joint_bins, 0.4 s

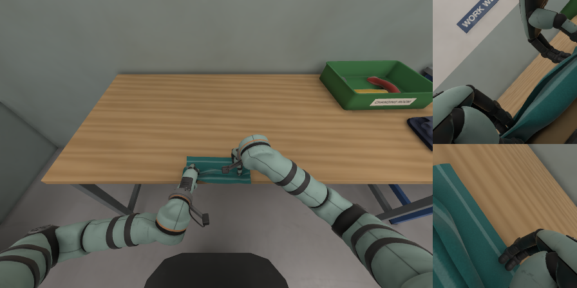R joints 40 26 -40 114 61 -119 88, 453 -74 24, -14 -2 -99, 98 15 -14, 40, tips 13 13 105, 17 65 105, 3 66 105. L joints 31 38 -68 128 -6 -95 108, 418 71 24, 54 -7 -84, -83 11 -55, 13, tips 13 -25 105, 18 -48 106, 3 -52 106. Torso joints 224. Base. Head 0 43. Camera 151 0 541, 62 0 -78, 0 -100 0

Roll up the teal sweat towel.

128 128 128 128 128 128 128 128 128 128 128 128 128 128 128 128 128 127 128 128 128 129 128 128 0 128 125 128 128 131 127 128 134 127 128 128 128 128 128 128
